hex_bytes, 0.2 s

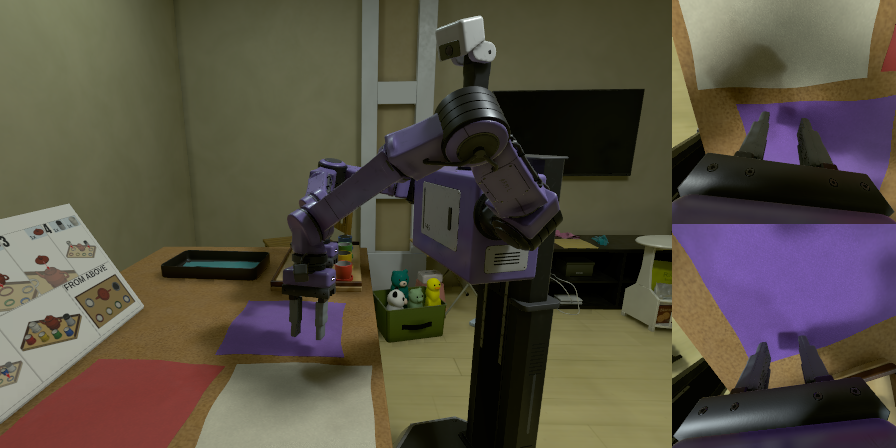R -51 369 872, -2 100 -10, -96 0 28, 41. L -58 368 679, -3 99 -16, -96 1 28, 41. Base. Camera 410, 0 22 98, 100 1 0

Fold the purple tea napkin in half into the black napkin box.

8188CE7ED82984570689082F8C17F6815882700894800800800
